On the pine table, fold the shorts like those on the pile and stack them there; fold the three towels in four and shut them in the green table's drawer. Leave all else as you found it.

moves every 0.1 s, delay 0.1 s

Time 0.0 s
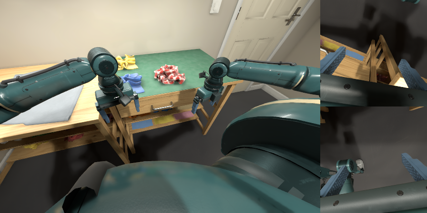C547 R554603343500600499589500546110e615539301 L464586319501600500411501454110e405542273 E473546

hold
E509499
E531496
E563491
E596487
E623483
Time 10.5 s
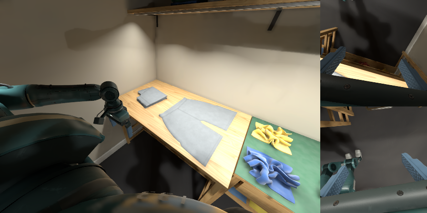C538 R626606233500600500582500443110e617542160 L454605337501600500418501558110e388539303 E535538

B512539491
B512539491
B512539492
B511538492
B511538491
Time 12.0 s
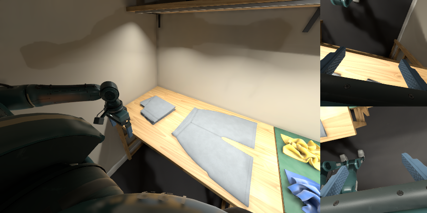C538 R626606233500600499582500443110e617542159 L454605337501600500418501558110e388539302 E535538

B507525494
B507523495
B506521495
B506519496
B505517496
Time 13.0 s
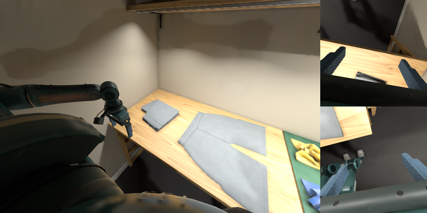C538 R626606233500600499582500443110e616542159 L454605337501600500418501558110e388539302 E535538

hold
hold
hold
E494501
E474505
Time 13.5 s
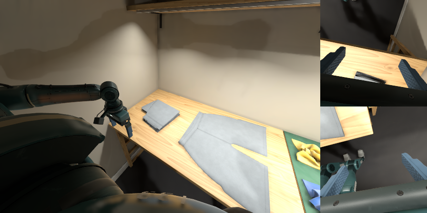C538 R626606234500600500582500443110e617542160 L454605337501600500418501557110e388539302 E535538

E442512
E412518
E395521
E397521
E419516
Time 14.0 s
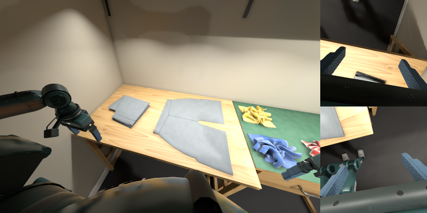C543 R612604287500600499599500484110e635540217 L412604308501600500401501517110e367537248 E510543

E452510
hold
hold
hold
hold
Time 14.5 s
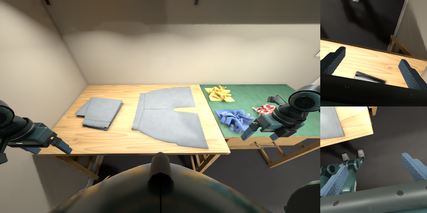C545 R600604306500600499600500500110e635540240 L400603292501600500400501500110e366536226 E500545

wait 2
R497500502500497500500 L506500507500503500500
R493500504500493500495 L512501516500507500495
R489501508500490500500 L519502525500510500500
R486503509500487500493 L524502531500513500493
R486504510500485500500 L526503534500515500500
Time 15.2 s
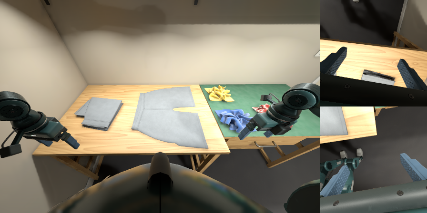C545 R596604308500600500599500515100e634552244 L408603302501600500401501515101e366540241 E500545

R485505510500485500496 L526505533500515500496
R485506509500485500500 L525507533500515500500
R485507509500484500496 L525508533500516500496
R485509509500484500500 L525509532501516500500
R486510509500484500496 L524510530501516500496
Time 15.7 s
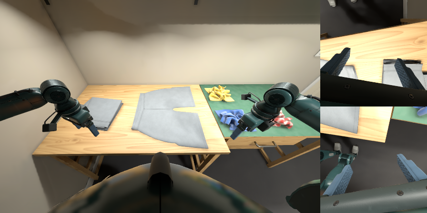C545 R588608314500600499590500544092e629565252 L423607321501600499410501544093e372548265 E500545

R487510508500484500500 L523511528501516500500e517505533
R486511508501484500496 L522512527501516500496e518506530
R487513508501484500500 L521512527500516500500e519507528
R487514507500484500496 L520514525500516500496e520508526
R487514507500484500500 L518515523501516500500
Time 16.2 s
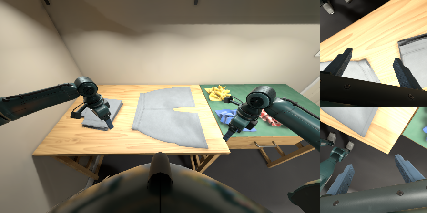C545 R580614318500600500572500570080e624572259 L435614336501600499428501570081e383552282 E500545

R488514507500484500496 L518516522501516500496
R489516506500484500500 L517516521500516500500
R489517506501484500495 L517517520500516500495
R489517506501484500500 L516517518501516500500
R489518506500484500497 L515518517501516500497
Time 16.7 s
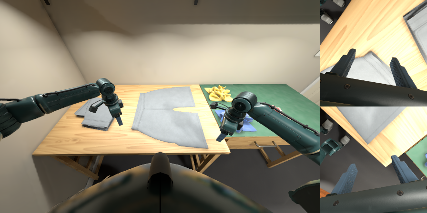C545 R574623322500600500546500589071e620577263 L445623347500600500453501588072e394557293 E500545

R489520506500484500500 L514520516500516500500
R490522505500484500497 L513523515500516500497
R491528504500485500500 L512528514501515500500
R491534504500485500500 L511534512501515500500
R491539504500485500500 L510539510500515500500
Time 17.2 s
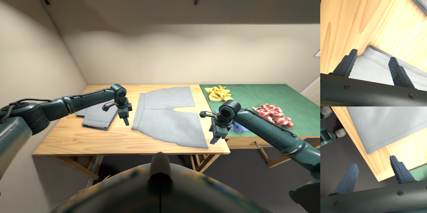C545 R568638324500600499517501598065e615582266 L452638355500600500482500598066e406564299 E500545

R492539504501485500497 L509539509500515500497
R495529502501489500500 L506529507501511500500
R497517501500494500500 L503517504501506500500e510504502
R498508500500497500500 L501507501501503500500
hold
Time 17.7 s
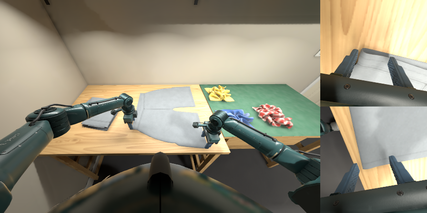C545 R565652326500600500500500600062e610586267 L455652358500600500500500600063e415569301 E500545

L500500500
hold
hold
R500501500 L501502499
R500503499 L502503499
R500504499 L503504499
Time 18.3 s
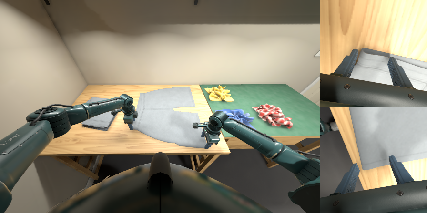C545 R565652325500600500500500600062e611587266 L456652358500600500500500600063e415570301 E500545

R500504499 L504504499
R500504498 L504504498
R500504498 L503504498
R500504499 L503504499
R500504499 L504504499
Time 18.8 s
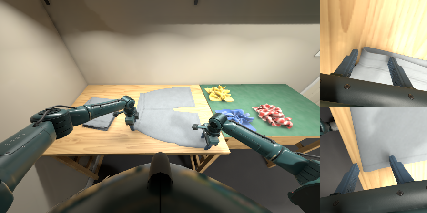C545 R565655325500600500500500600062e610587266 L457655357500600500500500600063e417571301 E500545

R500503499 L504504499
R500503499 L502503499
R499502499 L501502499
hold
hold
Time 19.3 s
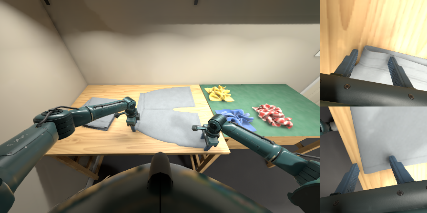C545 R565656324500600500500500600062e610588265 L459656357500600500500500600063e418572301 E500545

hold
R500501500
R500502500 L500502500
R500503500 L500503500
R500503500 L500503500
R500503500 L500504500
R500504500
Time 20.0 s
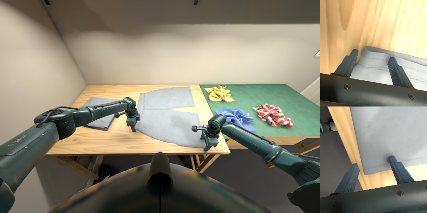C545 R565657324500600500500500600062e610588266 L459657357500600501499499600062e418572301 E500545

R500504500
R500503500
R500504500 L500503499
hold
R500503500 L500504499
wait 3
R500503500499501500493 L500504499498500500493
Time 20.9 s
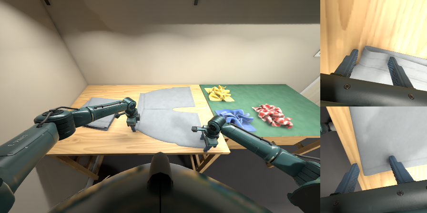C545 R565658324500600501500499600062e610588266 L459657358500600501499499600063e418572301 E500545

hold
R500503500499500500500
L500503498499500501497
L500504498499500501490
hold
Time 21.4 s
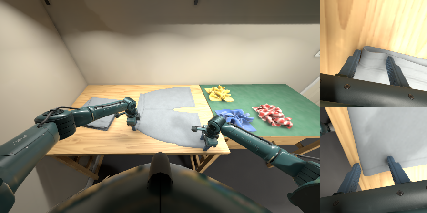C545 R565658325500600501500499600055e610588265 L459657358500600501499499600046e418572301 E500545

L499504497498500500509
R500504499
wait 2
R500503498
hold
L499503500
R500504499
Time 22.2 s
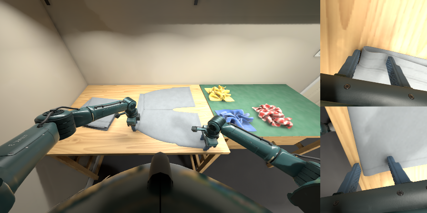C545 R565658325500600501500499600055e610588265 L459656357500600501499499600055e418572301 E500545

hold
L500504499
R500503499
hold
hold
R500504499
hold
hold
R500503499
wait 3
R500504499 L499503499
hold
hold
L500504499
R500503499499500500490 L500504499499500500490
R500503499499500500490 L500504499499500500490
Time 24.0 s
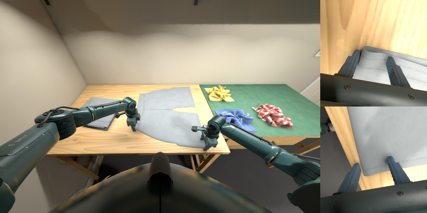C545 R565658325500600501500499600055e610588265 L459657357500600500499500600055e418572301 E500545

L499504499499500500490
R501504498
hold
R501504498498500500503
R501503498498500500494 L500504498499500501495
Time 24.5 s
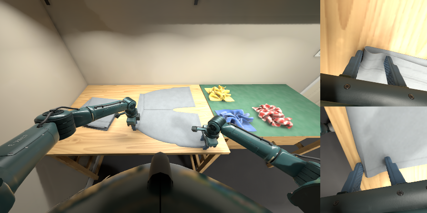C545 R565658325500600501500499600048e610588265 L459656358500600501499499600045e418572301 E500545

R501503499499500500490
R501504499499500500490
R500504498
R500503498499500500495 L499504498498500500492
hold
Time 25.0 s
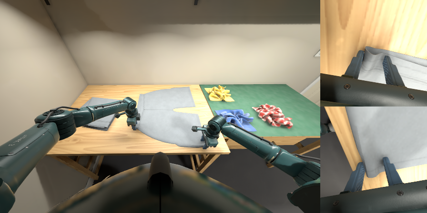C545 R565658325499600501500499600034e610588265 L459657358500600501499499600036e418572301 E500545

R501504498
hold
R501504498498500499492 L499504498499500500493
hold
hold
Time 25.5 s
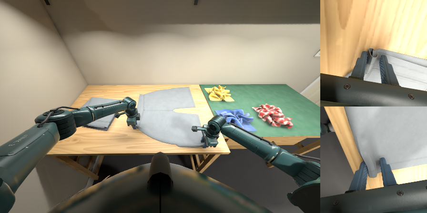C545 R565658325500600501500499600026e610588265 L459656358501600501499499600027e418572301 E500545

L499505497
R501503497499500500492 L499504497499500501492
hold
R500504498
hold
R500504499499500500493 L499505498499500500493
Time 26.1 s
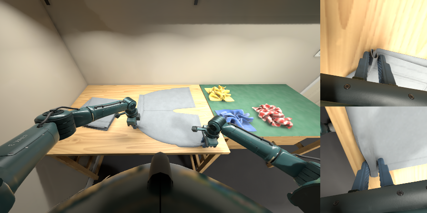C545 R565658325500600501500499600019e610588265 L459656358500600501499499600019e418572301 E500545

hold
R500503499 L499504498
hold
R500504500499500500493 L499504498498500501495
R500503500499500500493
hold
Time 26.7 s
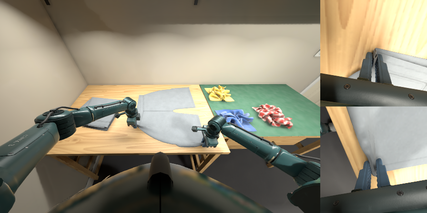C545 R565658325500600501500499600009e610588266 L459656358500600500499500600007e419572301 E500545

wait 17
R500503498
hold
hold
R501504499
hold
hold
hold
R500503499
hold
hold
hold
R500504499
hold
hold
hold
R501503499
hold
hold
hold
R500504499
hold
hold
hold
R500503499
hold
hold
hold
hold
hold
hold
R500504499
hold
hold
hold
R500503498
hold
hold
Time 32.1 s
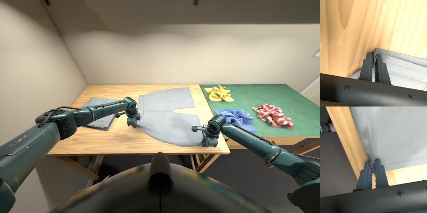C545 R565658325500600501500499600008e610588265 L459656358500600500499500600007e419572301 E500545

R501504499
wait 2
R500498497 L499500497
R500492495 L499496495
R501483494 L499490492
R501477491 L499485489500500500500
R500476488 L499484486
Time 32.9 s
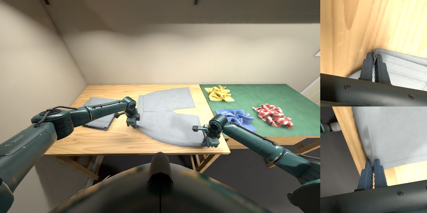C545 R565652322500600500500500600005e613586264 L459653354500600500499500600007e414570300 E500545

R500478485 L500486483
R500481482 L500490480
R500484480 L500493477
R501485479 L500494475
R501487477 L500494473
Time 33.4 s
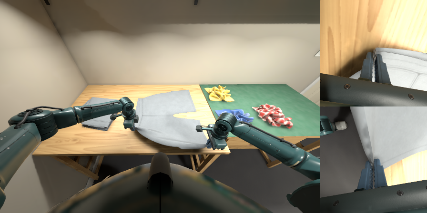C545 R565641313500600500500500600005e619580259 L459647344500600500499500600006e404568296 E500545

R500489477 L500495473
R500490477 L500496474e487496493
R500491477 L500497474e488496493
R500493477 L500497474e489498492
R500494477 L500498473
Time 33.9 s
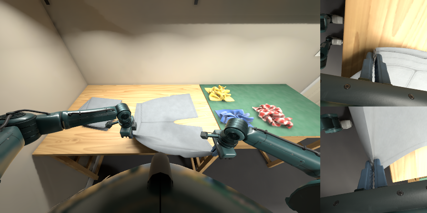C545 R565635300500600500500500600005e625574252 L459644329500600500499500600006e397566291 E500545

R500495476 L501498474
R500496476 L501498473
R500497477 L500499473
R500498476 L500499473
R501499477 L500499474
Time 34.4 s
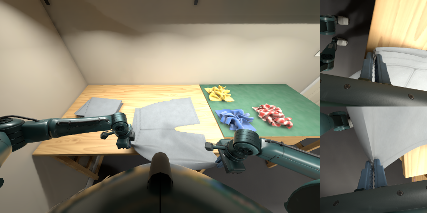C545 R565633287500600500500500600005e629568246 L459644314500600500499500600006e392567286 E500545

R500499483 L500500480
R500500490 L500500488
R500500495 L500500495
hold
R500500500
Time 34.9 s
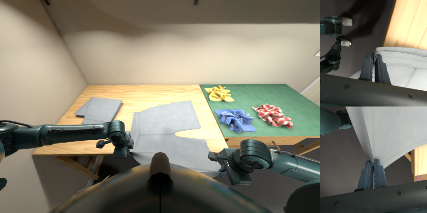C545 R565632280500600500500500600005e630565244 L459643306499600500499500600006e390568284 E500545

hold
hold
hold
R500494504 L500498502
R500487509 L500496504
R500480514 L499493505
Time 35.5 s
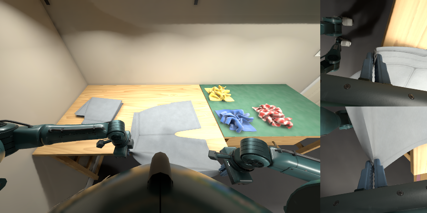C545 R565630282500600500500500600005e630565245 L459643307499600500499500600006e390567285 E500545

R500476518 L499492506500500499500
R500474520 L499492507
R500475521 L499492508
R499477523 L499492509
R499478525 L500493509
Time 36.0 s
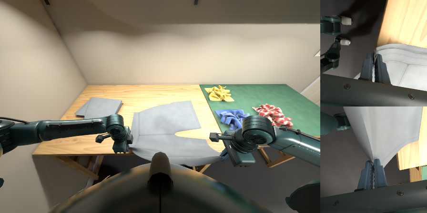C545 R565616293500600500500500600005e628567252 L458638312500600500499500600006e390565285 E500545

R499479526 L500494508
R499480526 L499495509
R500481527e492498523 L498495510
R500483528e494490524 L498495509
R499484529e494486525 L499495509
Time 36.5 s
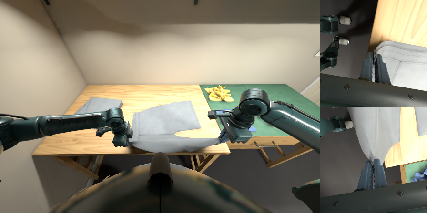C545 R565605308500600500500500600005e624567265 L458635316500600500500500600006e390563287 E500545

R498485530e493487524 L499496510
R499486530e492489522 L498496510
R499488529e492489520 L498497509
R500492522e494493514 L498498507
R500495513e495496509 L499499504
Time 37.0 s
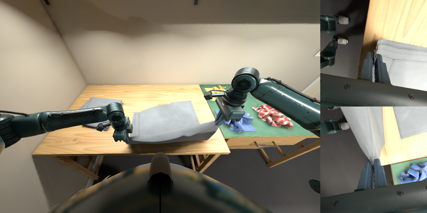C545 R564599324500600500500500600005e620561276 L457633321501600500499500600006e391562288 E500545

R500498506
hold
L500500500
hold
hold
R500499500
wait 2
B502500500
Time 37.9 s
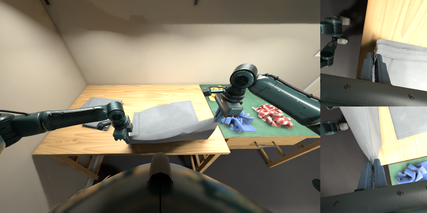C545 R564598325500600500500500600005e619561277 L457633322500600500499500600006e391562288 E500545

B511500500
B525500500
B540500500
B550500500
B554500500
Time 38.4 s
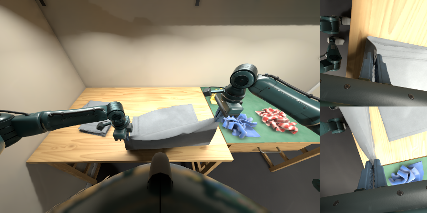C545 R564598325500600500500500600005e619561277 L457633322500600500499500600006e391562288 E500545

B552500500
B545500500
B534500499
B519500499
hold
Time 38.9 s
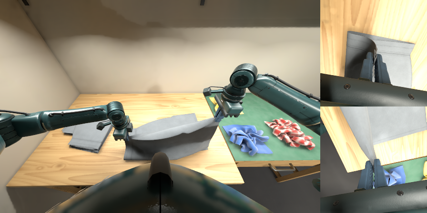C546 R564599325500600500500500600005e619561276 L457633321500600500499500600006e391562287 E500545

hold
hold
hold
hold
hold
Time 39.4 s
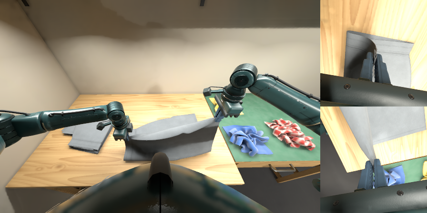C545 R564598325500600500500500600005e619561277 L457633322500600500499500600006e391562288 E500545

hold
L500500500
hold
hold
hold
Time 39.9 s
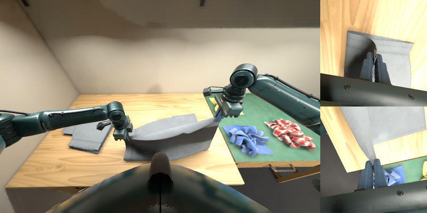C545 R564598325500600500500500600005e619561277 L457633322500600500499500600006e391562288 E500545

hold
hold
hold
hold
hold
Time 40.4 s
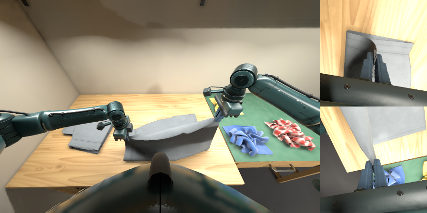C545 R564598325500600500500500600005e619561277 L457633322500600500499500600006e391562288 E500545

hold
hold
hold
hold
hold
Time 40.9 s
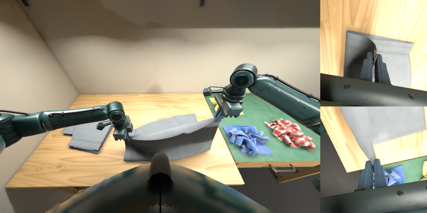C545 R564598325500600500500500600005e619561277 L457633322500600500499500600006e391562288 E500545

hold
hold
R500504505 L500501501
R500508510 L500502503
R499513515 L499503504
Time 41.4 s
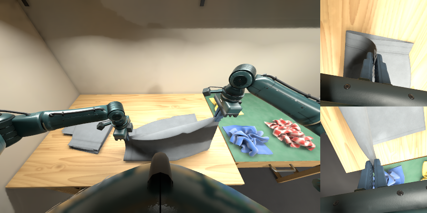C545 R564600327500600500500500600005e618562278 L457634323500600500499500600006e392562288 E500545

R499516519 L499504505
R499518520 L500504505
R500518520 L500505505
R500518519 L500505506
R499519519 L499506506
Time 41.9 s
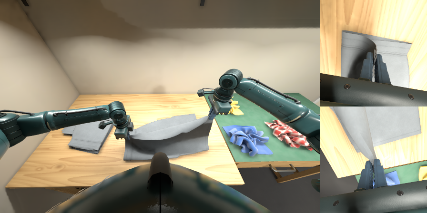C545 R563610338500600500500500600005e613566283 L457636325500600500499500600006e393564289 E500545

R499519519 L499506506
R500519518 L500506506
R500520518 L500506505
R499521518 L499507505
R499521518 L499508506
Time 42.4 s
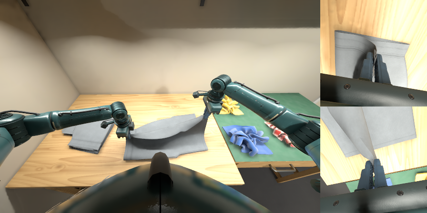C545 R563621349500600500500500600005e606569287 L457640329500600500499500600006e395565290 E500545

R499521517 L500508506
R500521516 L500508506
R500521516 L500508506501500501500
R500522516 L500508506
R500522515 L500509506500500500500
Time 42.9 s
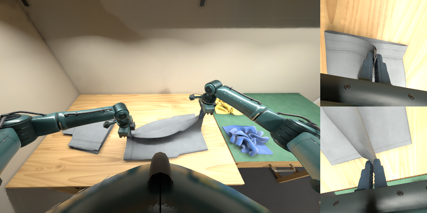C545 R563633358500600500500500600005e598573292 L457644332500600500499500600006e397567291 E500545

R499522514 L500510505
R499523514 L499510505
R500523514 L499510506
R500523514 L500511506
R499523514 L500511506
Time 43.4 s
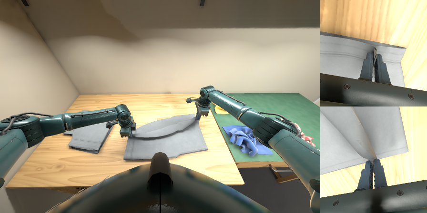C545 R562647366500600500500500600005e587576297 L457650335500600500499500600006e400570292 E500545

R499522512 L499511506
R500517509 L500509504
R500511505 L501505502
R500505503 L500502501
hold
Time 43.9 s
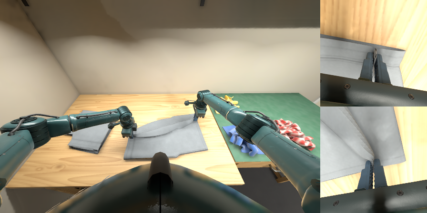C545 R562654370500600500500500600005e578577300 L457654337500600500499500600007e402572293 E500545

hold
R500501500500499500525 L500500501500500500524
hold
L500500500
hold
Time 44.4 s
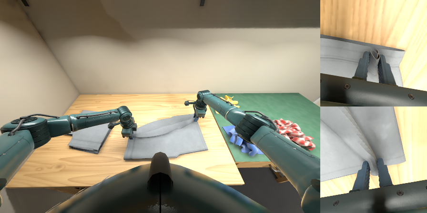C545 R562655370500600500499500600026e577577300 L457654337500600500499500600028e403572293 E500545

hold
hold
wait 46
R500499503501500500500 L500499503
R500498506503501500500 L500498507
R499497509505501500500 L500497510
